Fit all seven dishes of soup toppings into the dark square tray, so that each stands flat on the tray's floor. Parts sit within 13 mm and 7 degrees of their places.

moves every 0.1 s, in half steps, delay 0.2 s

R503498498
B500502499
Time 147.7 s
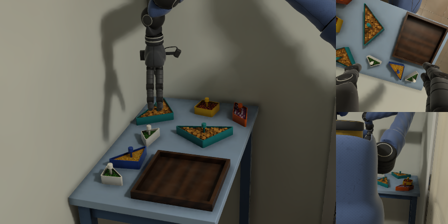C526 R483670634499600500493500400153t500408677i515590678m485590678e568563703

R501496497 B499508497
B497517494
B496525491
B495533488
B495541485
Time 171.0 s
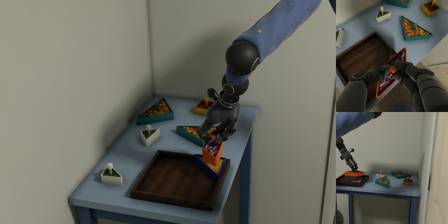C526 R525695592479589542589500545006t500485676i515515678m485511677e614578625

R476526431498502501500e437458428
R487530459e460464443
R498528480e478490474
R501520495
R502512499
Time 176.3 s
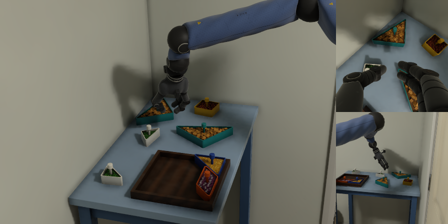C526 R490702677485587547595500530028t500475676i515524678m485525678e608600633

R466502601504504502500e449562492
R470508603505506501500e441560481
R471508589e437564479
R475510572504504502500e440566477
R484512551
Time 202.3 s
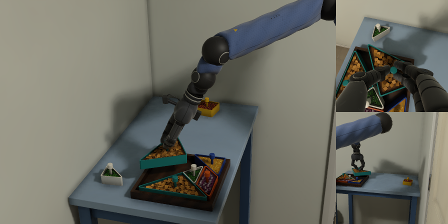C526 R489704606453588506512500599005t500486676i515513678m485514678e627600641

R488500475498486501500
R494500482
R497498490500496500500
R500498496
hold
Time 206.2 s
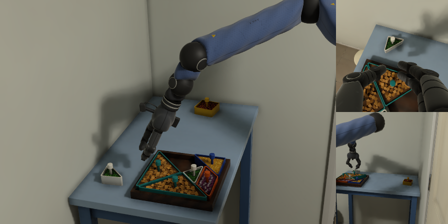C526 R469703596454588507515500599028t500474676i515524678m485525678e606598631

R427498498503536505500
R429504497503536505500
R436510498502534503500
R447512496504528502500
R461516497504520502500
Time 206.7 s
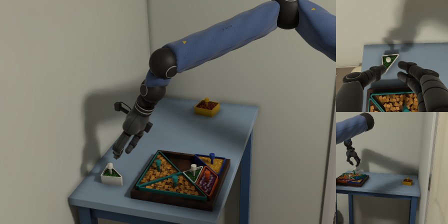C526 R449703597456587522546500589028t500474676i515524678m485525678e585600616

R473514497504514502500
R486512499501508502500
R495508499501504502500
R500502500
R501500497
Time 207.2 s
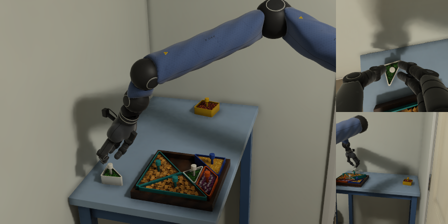C526 R442708597458586529557500582028t500474676i515524678m485525678e576603609

hold
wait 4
R502496499
hold
hold
hold
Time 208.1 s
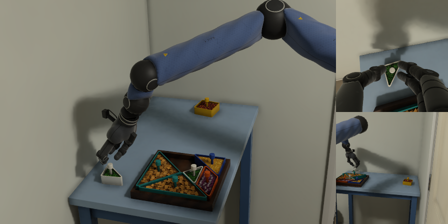C526 R442708597458586529557500582028t500474676i515524678m485525678e576603609

R502504496t500501500i500499500m500499500
R502514496t500504499i500497499m500496499
R501522497t500504500i500495500m500495500
R501526497t500504500m500495500
R501528497t500503501i500496501m500496501
R501524497t500504500i500496500m500495500
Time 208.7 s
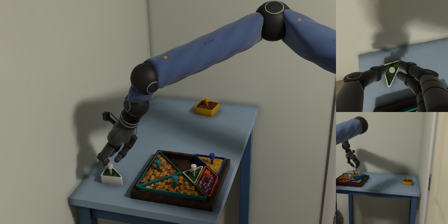C526 R442712597458586529557500582022t500477676i515521678m485521678e575606610

R501514497t500504500i500495500m500495500
R502506496t500505500i500495500m500494500
R502502496t500504500i500495500m500495500
Rt500499500i500498500m500495500
Rt500499500i500500499m500494500
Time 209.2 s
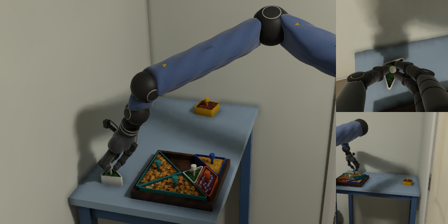C526 R442717597458586529557500582010t500482677i515515678m485514678e575608610

Rt500505498i500496498m500497498
Rt500511496i500493497m500495497
Rt500514495i500491497m500493497
Ri500491497m500493497
hold
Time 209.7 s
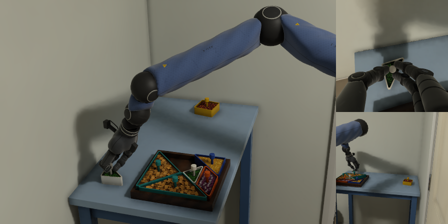C526 R442717597458586529557500582006t500484676i515514678m485511678e574609610

R502498499
hold
R502494499
R507478500500498500500
R516460504500494500500t500509496i500492497m500495498e520478511
R540444514500486500500t500508497i500493498
R564440523499478498500
R585450534499472498500t500509496i500492497
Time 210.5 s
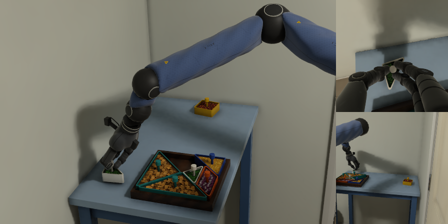C526 R445712598457586528554500584006t500484676i515514678m485511678e581603614

R594466538499466498500t500511496i500491497m500493498
R600480541496464498500m500493497
R603488542496462498500
R603496542498462497500e623512567
R602498540499464498500e617514557
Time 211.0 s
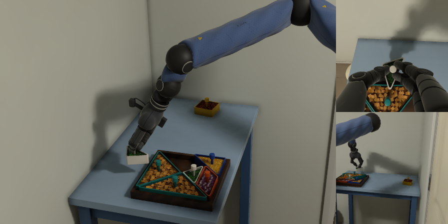C526 R465703607453587516531500595006t500484676i515514678m485512678e604600630

R589500534499468498500
R574502528499472498500
R554504522498478497500
R539504515499486498500
R523504507501492497500
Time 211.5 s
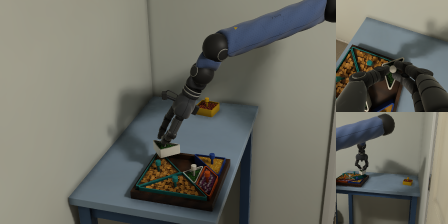C526 R492704617451587499499500600006t500484676i515514678m485511678e637604646

R513502502501496497500
R504498500
hold
hold
hold
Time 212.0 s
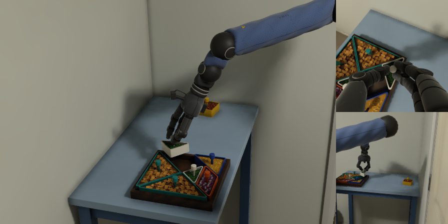C526 R496705620453588497493500600006t500484676i515514678m485511677e640605647

hold
hold
hold
R500496496
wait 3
R502500496499498503500
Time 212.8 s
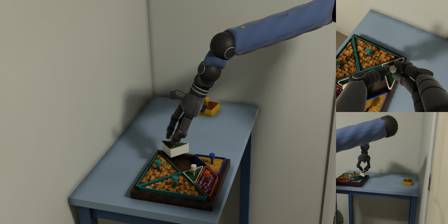C526 R496705619453588497493500600006t500484676i515514678m485511677e640605647

R502502496499498505500
R502502496500498507500
R502502496499498505500
R502506496
R502512496
R502520499
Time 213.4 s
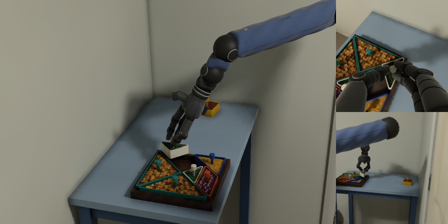C526 R496707619449586495491501600006t500484676i515514678m485511677e643608649

R501526502t500511495i500490496m500494498
R499524503
R499516503
R500510500
R502506499
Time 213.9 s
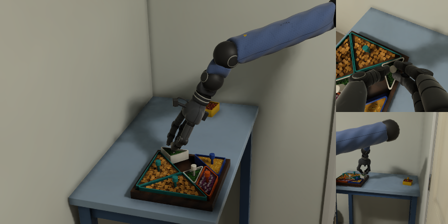C526 R496713620449586495491501600006t500485676i515514678m485512678e642611649

R502502499
hold
hold
R501496497
hold
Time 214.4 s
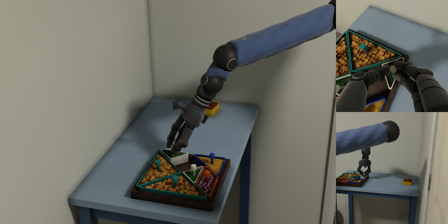C526 R496715620449586495491501600006t500485676i515514678m485512678e642612649

hold
R501498497t500505498i500495498m500497499
Rt500501500i500499500m500499500
R501498497t500499500i500502500m500502500
Rt500498500i500503500m500503500e497498499
Rt500496500i500504500m500505500
Rt500493499i500507499m500510500
R502494499t500497500i500503500m500506500
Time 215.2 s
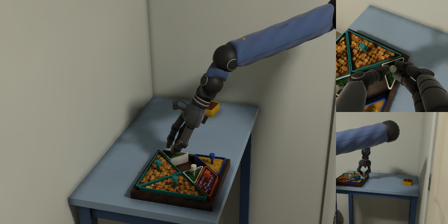C526 R496715620449586495491501600012t500482677i515517678m485514678e641611649

R504478502500502500500t500494500i500506500m500511500
R507458512500506500500m500506500
R515444533500516500500m500504500
R523442559502524499500t500499500
R530456580502532499500e537490504
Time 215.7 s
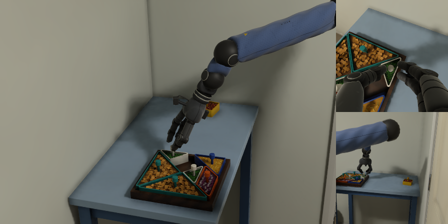C526 R497708624449586497497501600028t500474677i515524678m485525678e645609649

R536470593502536499500e535496505
R536484597502538499500
R537490599502540499500e528530512
R537496599502540499500e523536512
R540498600502540499500e518522508
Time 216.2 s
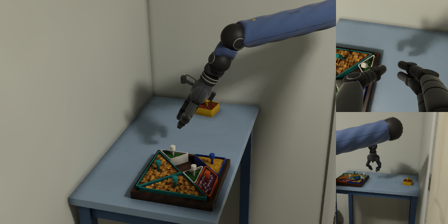C526 R505702647451586512526501597029t500474677i515524678m485525678e653608650

R537496599502540499500e509508504
R536498597503540498500e501506502
R537498599503542498500e498506501
R537498599502542499500
R538498601502540499500e491526505
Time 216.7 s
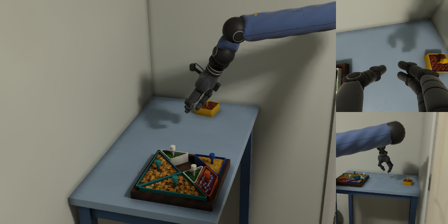C526 R516702677460586531562501579029t500474677i515524678m485525678e658613652

R538500601502540499500
R536506602502540499500
R533506596503540498500
R530508584503536498500
R526510573503530498500
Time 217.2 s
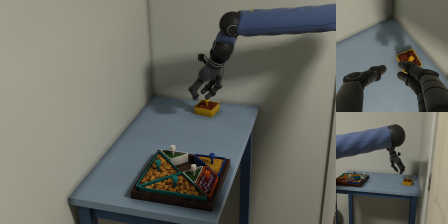C526 R526703705474587542586501551029t500474677i515524678m485525678e655616653

R520512553502522499500
R514512536503516501500
R508508518503510501500
R504504507
R502502499
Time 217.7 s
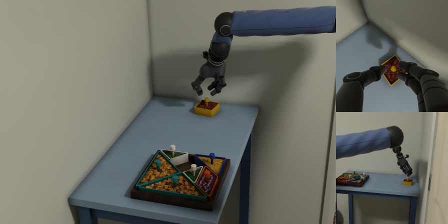C526 R531707719483586547594500534029t500474677i515524678m485525678e651618652

hold
hold
hold
R502506499t500501500i500499500
R502514499t500504499i500497499m500498500e488506500
R502524499t500503500i500496500
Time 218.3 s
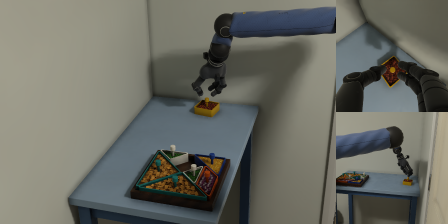C526 R531708720483586548594500534029t500474677i515524678m485525678e650619653

R502528499t500505500i500495500m500496500
R502530499i500496500m500496500
R502524499t500504500i500495500m500496500
R501516497t500505500i500495500m500496500
R502508496i500495500m500496500
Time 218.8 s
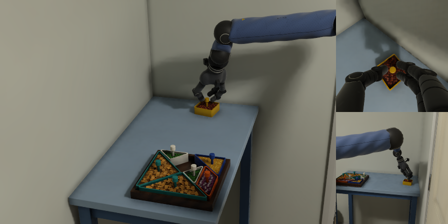C526 R531716720483586548594500534019t500479676i515519678m485521678e649621653

Rt500501500i500495500m500496501
R501502497t500499500i500495500
Ri500499500m500496501
Ri500501500m500495500
Rm500495500
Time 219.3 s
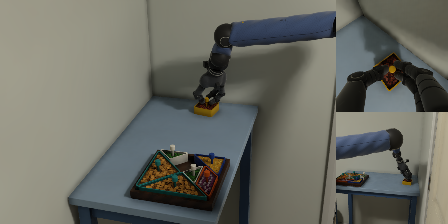C526 R531717720483586548594500534012t500481677i515514678m485517678e649622653

Rm500495500
hold
Rm500496501
Rm500496501
hold
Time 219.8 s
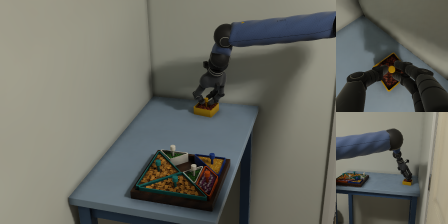C526 R531717720483586548594500534011t500479677i515514678m485510678e649622653

R501500497t500505498i500497499m500499499
R501482495t500510497i500494498m500496498
R499462487500498500500t500514494i500491496m500493496
R495436468500494500500t500512495i500492497m500491496
R492424447500488500500t500507497i500494498m500493497
R487426426500484500500t500508497i500493498m500493497e517474497
R482438413500480500500t500509497m500492497e514474496
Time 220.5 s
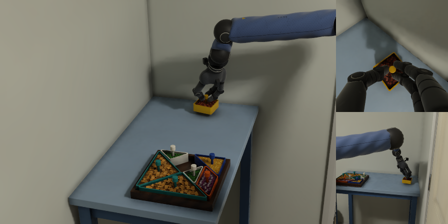C526 R530709716482586547593500537006t500483676i515512677m485510678e652618653

R479452404499476498500t500511496i500491497m500491496
R479466396497476499500
R478476395497476499500
R479486392497474499500e502494499
R478492390497474499500e499494498
